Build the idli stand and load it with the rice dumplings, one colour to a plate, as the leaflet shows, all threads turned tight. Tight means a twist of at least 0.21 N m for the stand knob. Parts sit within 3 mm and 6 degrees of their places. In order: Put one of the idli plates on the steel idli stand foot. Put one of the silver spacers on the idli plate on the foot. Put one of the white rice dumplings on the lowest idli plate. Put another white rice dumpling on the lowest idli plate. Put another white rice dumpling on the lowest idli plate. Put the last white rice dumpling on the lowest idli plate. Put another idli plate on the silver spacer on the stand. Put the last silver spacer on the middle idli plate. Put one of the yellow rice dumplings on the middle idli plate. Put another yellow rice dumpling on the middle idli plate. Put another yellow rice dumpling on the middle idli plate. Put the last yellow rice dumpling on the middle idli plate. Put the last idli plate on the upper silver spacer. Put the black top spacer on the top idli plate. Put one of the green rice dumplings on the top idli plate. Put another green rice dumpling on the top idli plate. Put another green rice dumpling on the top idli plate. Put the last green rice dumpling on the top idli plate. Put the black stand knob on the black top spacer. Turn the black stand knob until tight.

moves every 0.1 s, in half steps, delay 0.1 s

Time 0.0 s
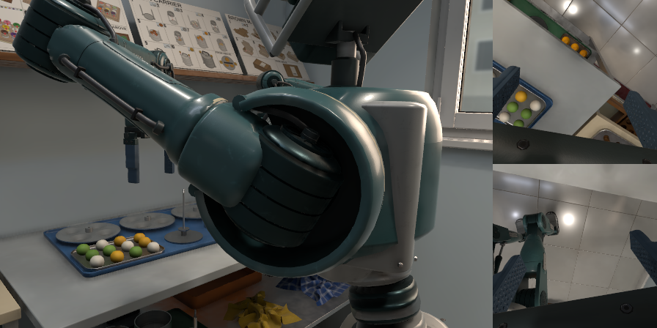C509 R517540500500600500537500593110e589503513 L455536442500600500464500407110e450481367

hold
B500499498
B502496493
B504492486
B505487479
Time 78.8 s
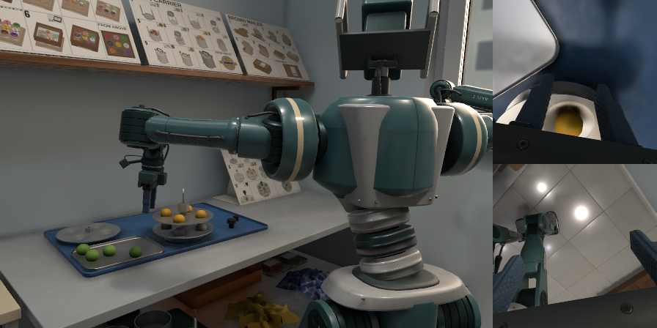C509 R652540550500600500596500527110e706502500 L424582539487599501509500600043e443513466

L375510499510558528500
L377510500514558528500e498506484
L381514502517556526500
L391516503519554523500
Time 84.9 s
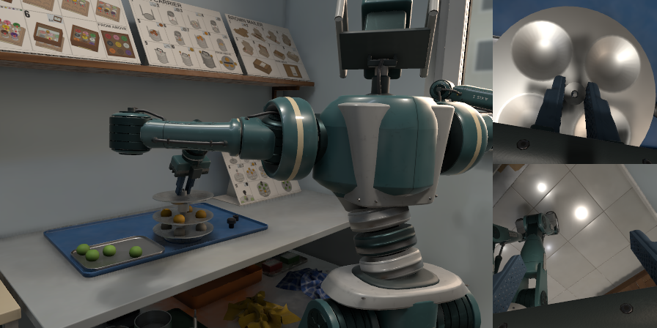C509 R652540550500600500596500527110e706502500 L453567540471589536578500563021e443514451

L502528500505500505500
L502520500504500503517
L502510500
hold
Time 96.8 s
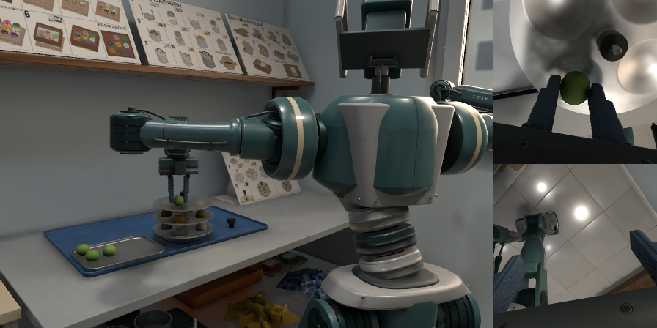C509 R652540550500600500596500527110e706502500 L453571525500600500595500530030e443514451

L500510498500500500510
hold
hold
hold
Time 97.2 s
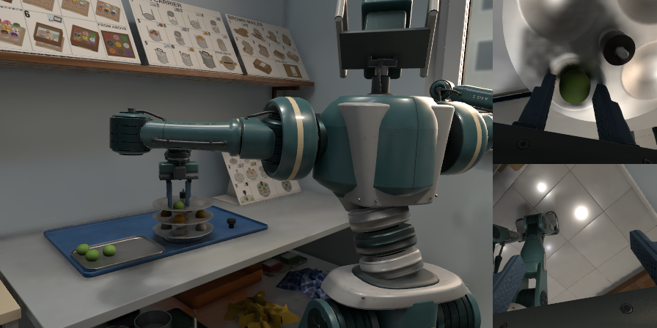C509 R652540550500600500596500527110e706502500 L453574525500600500595501530040e443515451

L498494500
L492468497
L481448489500502500504
L450464469500508500500
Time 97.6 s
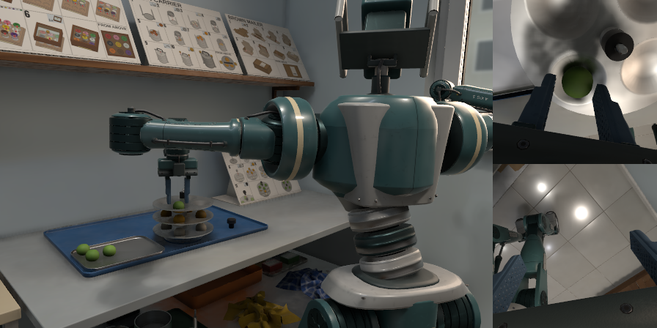C509 R652540550500600500596500527110e706502500 L452571525500600500595500530040e443514451

L420498449500514500500
L403526439500516500500
L401540440500516500500
L403546441500514500500e512516457
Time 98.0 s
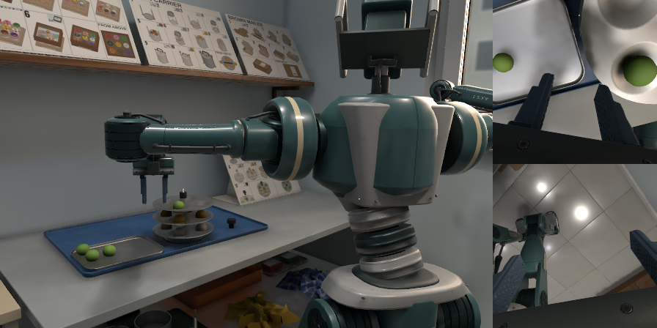C509 R652540550500600500596500527110e706502500 L438569515500600500598500521044e444516441

Re501508504 L405550441500514500500e509518467
L409558443500516502500
L422566451500516502500
L448570465500512502500
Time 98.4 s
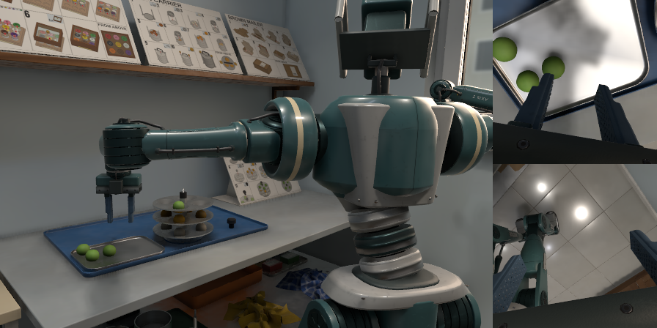C509 R652540550500600500596500527110e706503501 L415582501500600500600500509044e446519434

L474562484500508500500
L492538497
hold
L500502500502500502500
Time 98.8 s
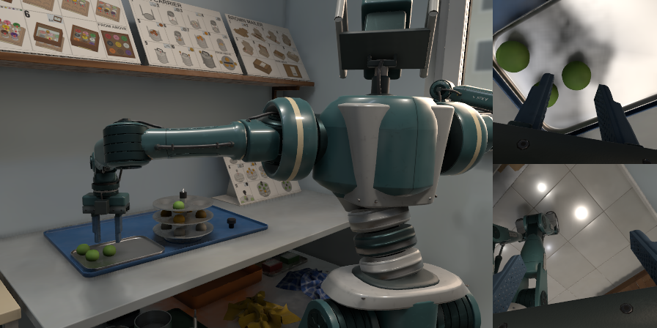C509 R652540550500600500596500527110e706503501 L410592498501600499600499504044e446519435

hold
hold
L502524502
L504546503
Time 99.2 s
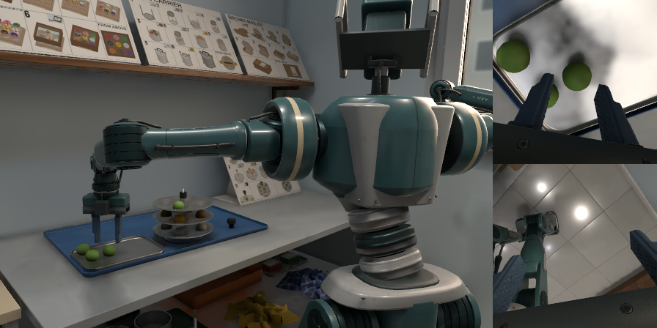C509 R652540550500600500596500527110e706503501 L410593498500600500600500504044e446519434

L502538502
L500516500500500500485
L500504500
hold
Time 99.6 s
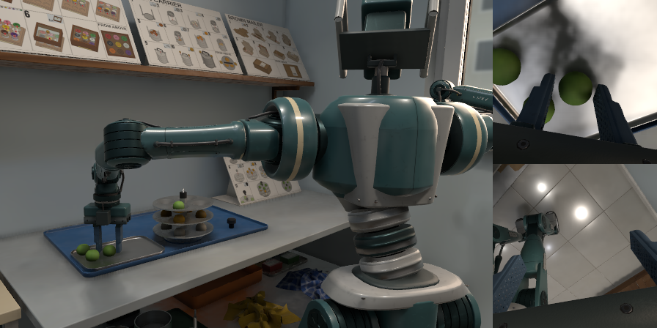C509 R652540550500600500596500527110e706503501 L410599498500600500600500504037e445519437

hold
L500494500
L500466500
L502432502
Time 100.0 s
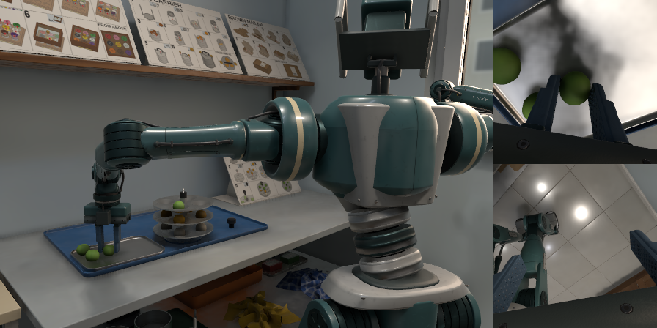C509 R652540550500600500596500527110e706503501 L411598498500600500600500504031e445519436

L505402511
L511390524
L527406554
L545434585
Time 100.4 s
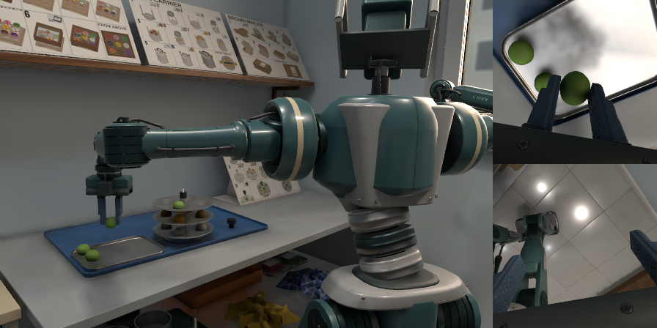C509 R652540550500600500596500527110e706503501 L412578502500600501600500504030e446519434

L559456605
L564470610e488472587
L571476604e494470588
Re500498498 L577476599e501470585
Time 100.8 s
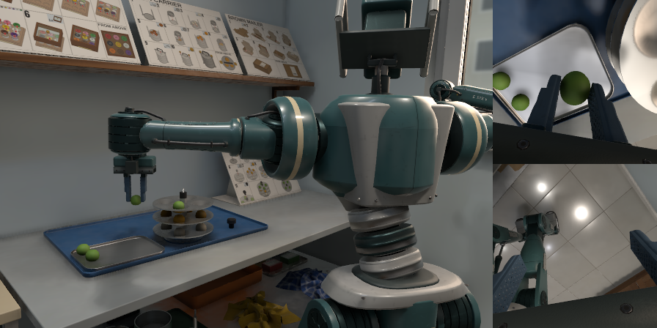C509 R652540550500600500596500527110e706502501 L425569524500600500600500504030e443514449

L584474592
L591476587
L596486580
L591500573
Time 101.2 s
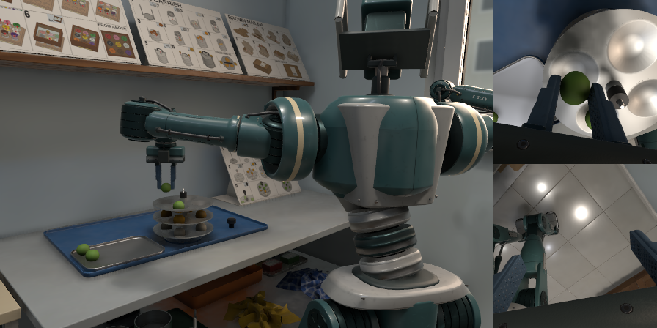C509 R652540550500600500596500527110e706502500 L443563543500600500600500504030e444509466

L564524551
L533542525
L511536508500500498500
L504518503
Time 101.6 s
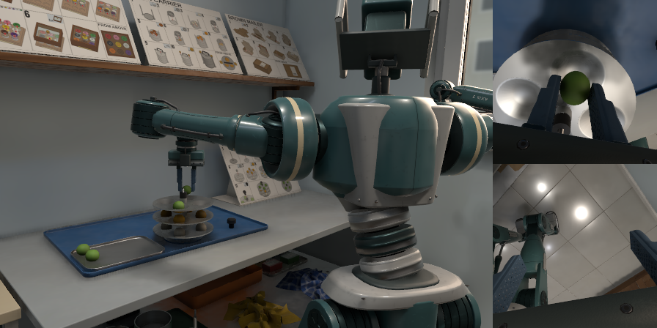C509 R652540550500600500596500527110e706502500 L455569552500600500600500504030e446508478

hold
hold
hold
L500510500
L500518500e500500500
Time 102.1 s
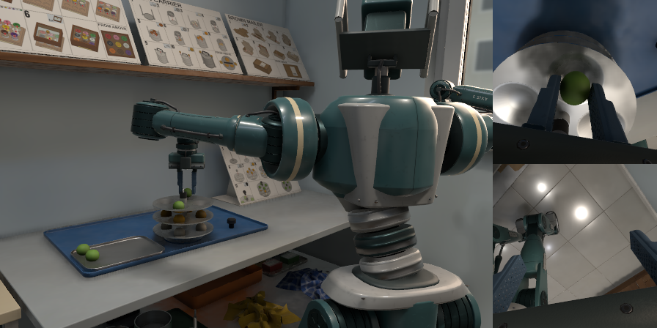C509 R652540550500600500596500527110e706502500 L455570553500600500600500504030e446509479

L500516500e501496504
L500508500500500500510
hold
hold
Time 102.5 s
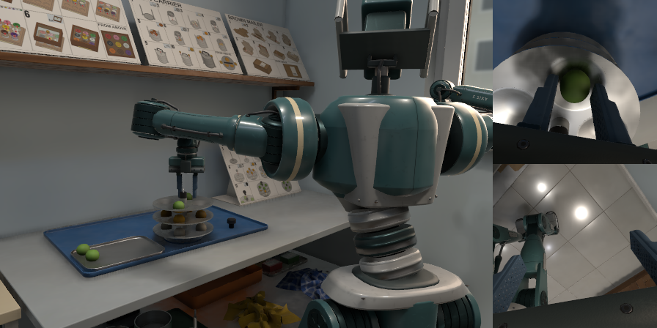C509 R652540550500600500596500527110e706502500 L455573553500600500600500504040e446509479

hold
L500494500
L500468500
L497440496
L479428475500504500500
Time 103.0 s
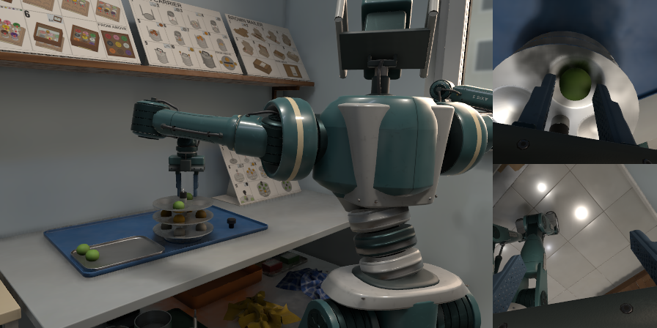C509 R652540550500600500596500527110e706502500 L455571553500600500600500504040e446508479

L458436450500508500504
L439474429500512500500
L428514418500514500500
L425536411500516500500
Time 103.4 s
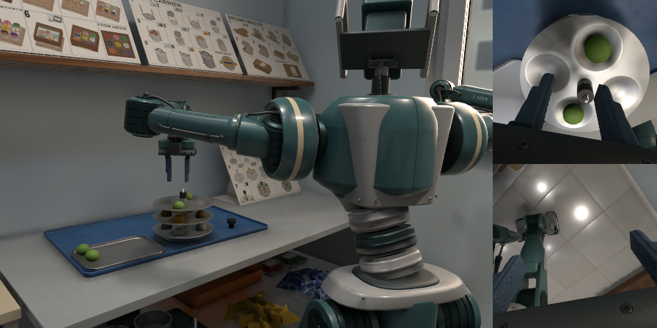C509 R652540550500600500596500527110e706502500 L447559543500600500600500499044e444507468

L425540411500516502500
L427538411498514502500
L427538411498514500500
L425540411500514500500
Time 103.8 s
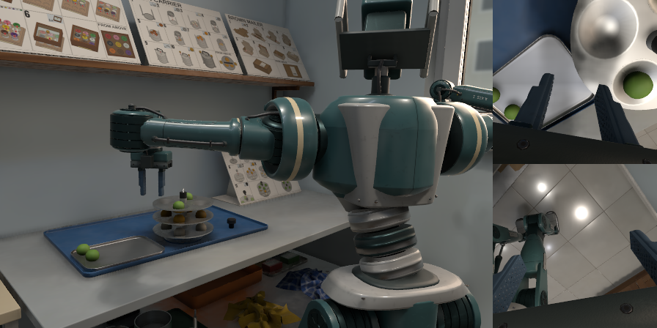C509 R652540550500600500596500527110e706502500 L433566526500600500599500489044e443514450

L425540413500514500500
L425538411500514500500
L425538413500516500500
L430550418500516502500
